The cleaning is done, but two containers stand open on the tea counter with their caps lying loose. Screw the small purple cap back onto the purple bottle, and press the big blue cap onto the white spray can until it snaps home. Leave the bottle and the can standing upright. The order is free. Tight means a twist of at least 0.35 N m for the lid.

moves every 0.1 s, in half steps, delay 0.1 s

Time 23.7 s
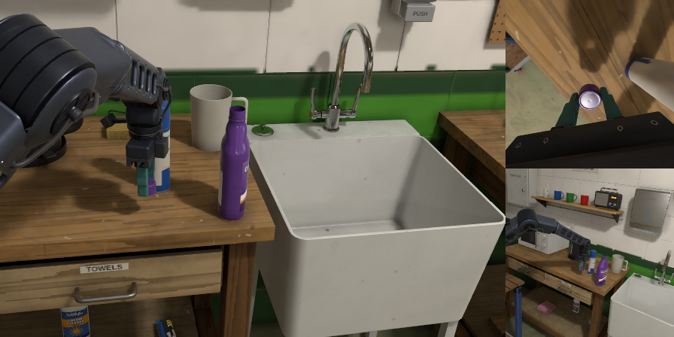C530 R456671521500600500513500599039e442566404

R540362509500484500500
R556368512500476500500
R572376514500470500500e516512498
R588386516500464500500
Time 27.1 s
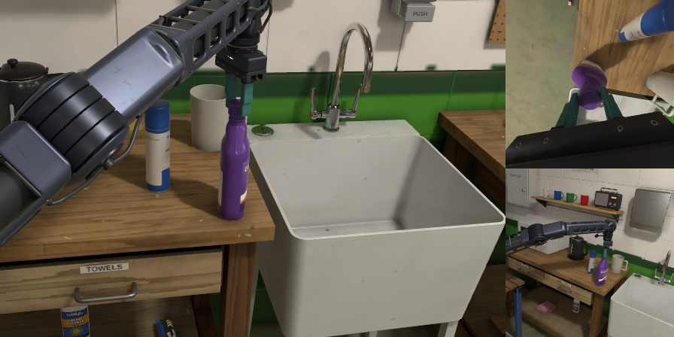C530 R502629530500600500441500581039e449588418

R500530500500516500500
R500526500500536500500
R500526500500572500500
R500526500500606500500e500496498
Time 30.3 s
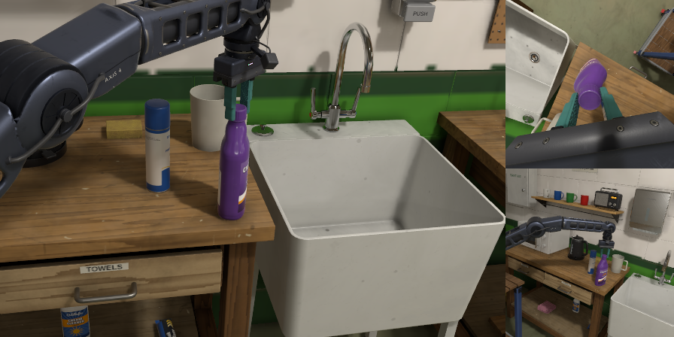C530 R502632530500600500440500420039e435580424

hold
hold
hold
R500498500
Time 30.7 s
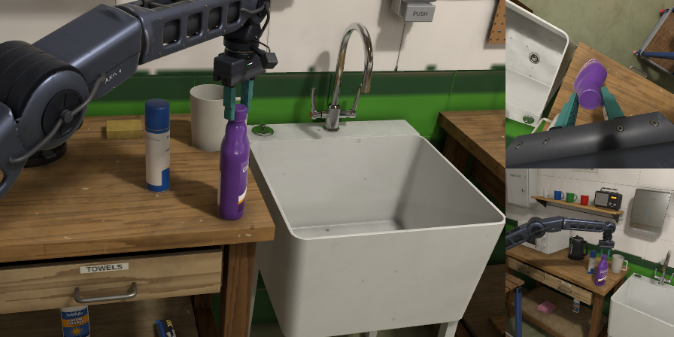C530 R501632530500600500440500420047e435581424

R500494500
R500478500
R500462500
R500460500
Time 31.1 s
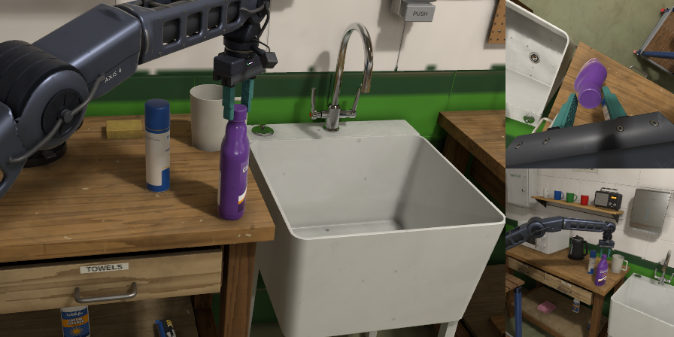C530 R501631530500600500440500420047e435580424

R500470498
hold
hold
R500498500
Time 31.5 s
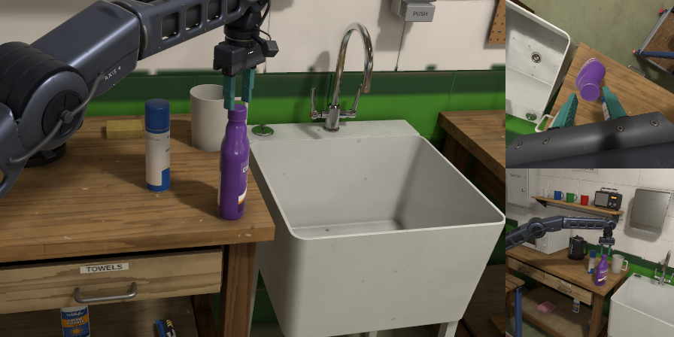C530 R501626530500600500440500420047e435581425

R500500500500500500473
hold
R500500500
hold
hold
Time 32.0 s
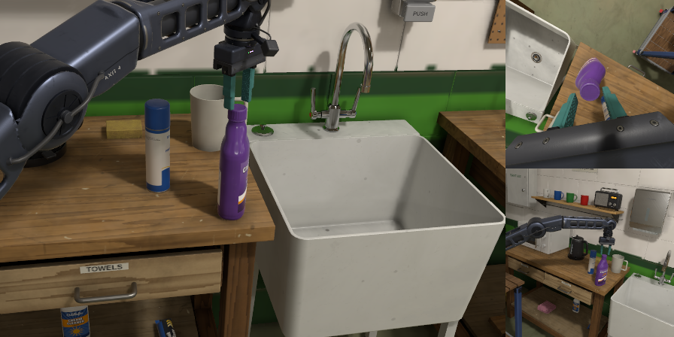C530 R501625530500600500440500420039e435581425

hold
R500500500
R500508500
R500516500
R500526500
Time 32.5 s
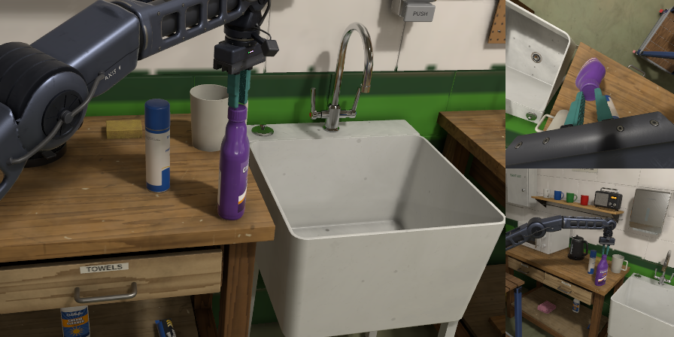C530 R501626530500600500440500420020e435581425

R500530500
R500540500500508500500
R500550500500516502500
R500552500498532502500
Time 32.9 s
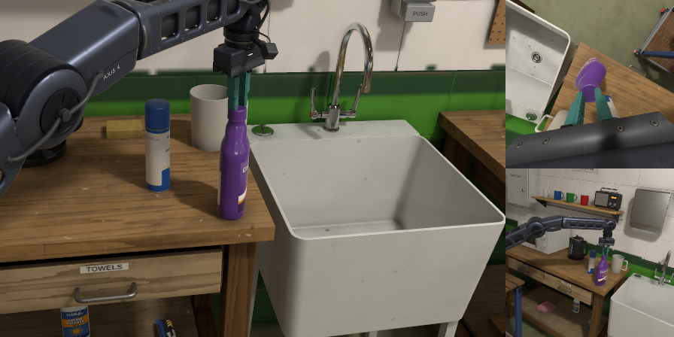C530 R501627530501600501439501421020e435580424

R502552502498544502500
R500552502498552502500
R500552504498552502500
R500550504498538502500
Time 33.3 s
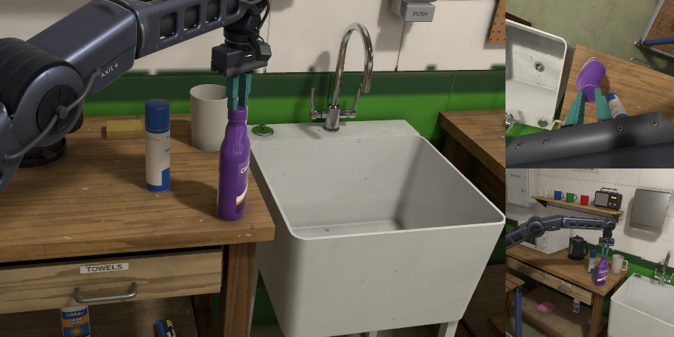C530 R501627530501600501424501435020e434580424

hold
hold
hold
hold
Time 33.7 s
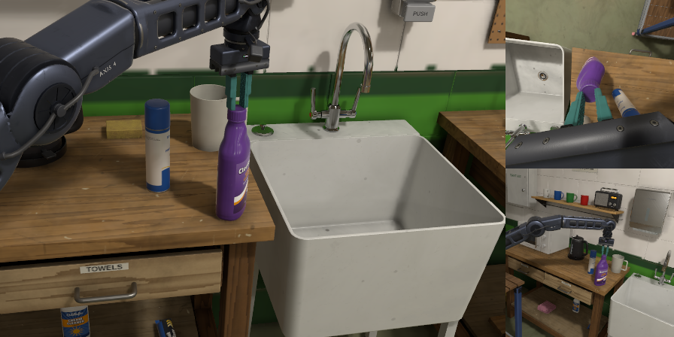C530 R501627530500600500415501447020e433580425

R502526506
R502502506
R500484504
R498464502500502500525
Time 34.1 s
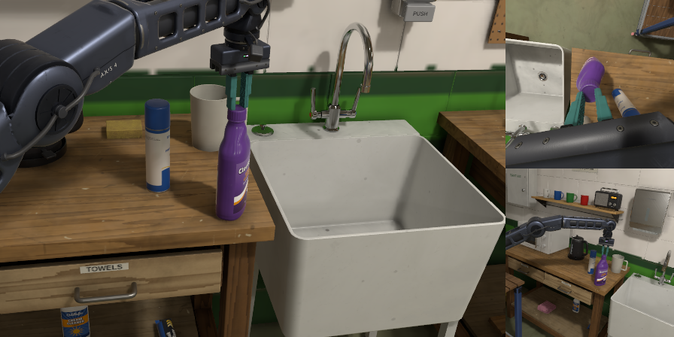C530 R501627530500600500415500447020e434581425

R492436492
R487418482502502500540
R481412471500502500540
R477418465500500500540e487444464
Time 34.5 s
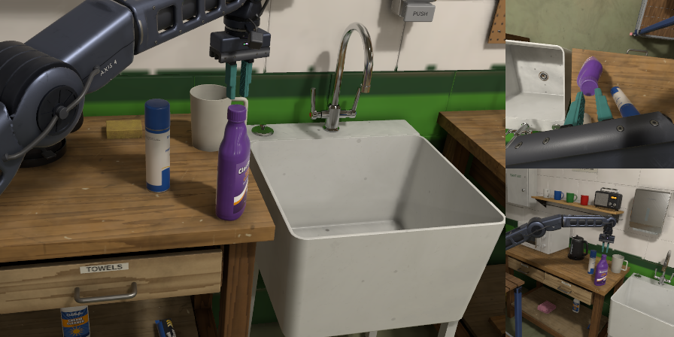C530 R501619529500600500415500448029e433580426

R479436469500500500539
R483450474
R490472486
hold
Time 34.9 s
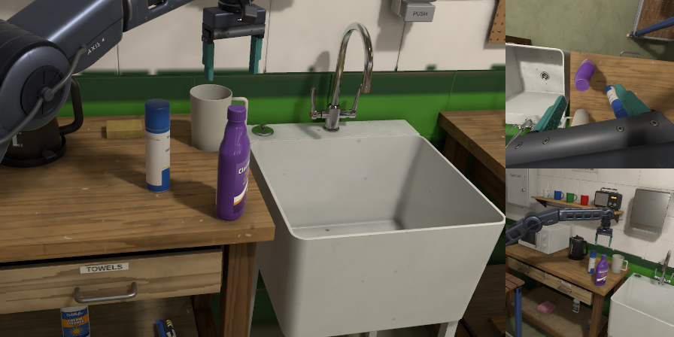C530 R497607524500600500414500448090e431572420

R498496498
hold
hold
hold
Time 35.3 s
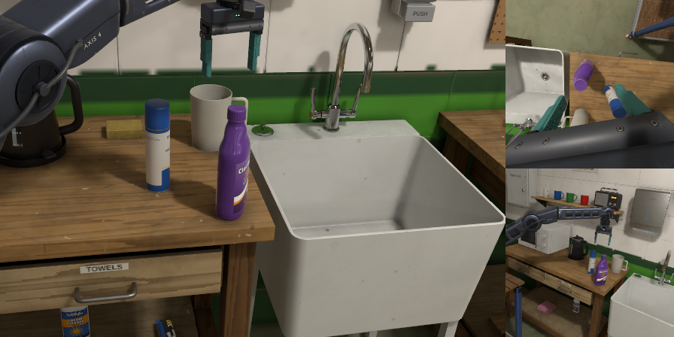C530 R497606523500600500414500448090e430570419

hold
hold
hold
hold
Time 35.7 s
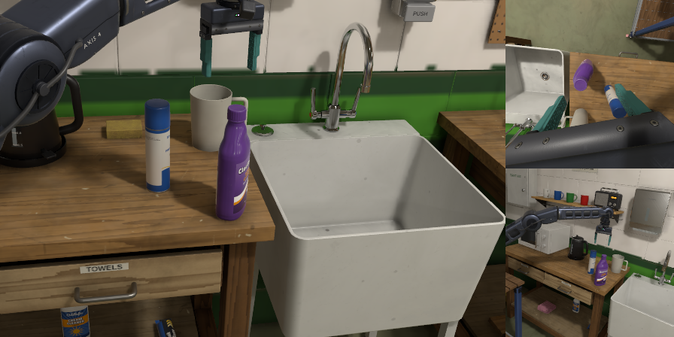C530 R497606523500600500414500448090e430570419

hold
hold
hold
hold
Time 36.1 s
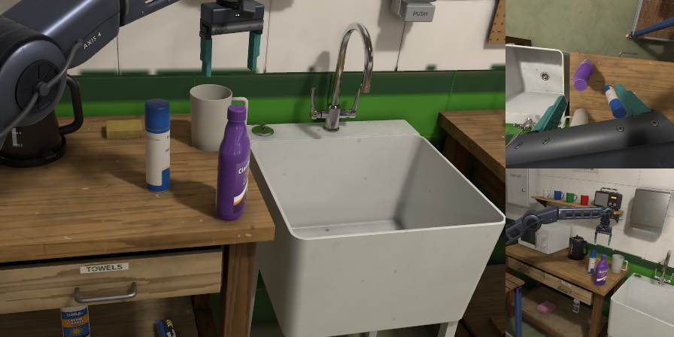C530 R497606523500600500414500448090e430570419

done
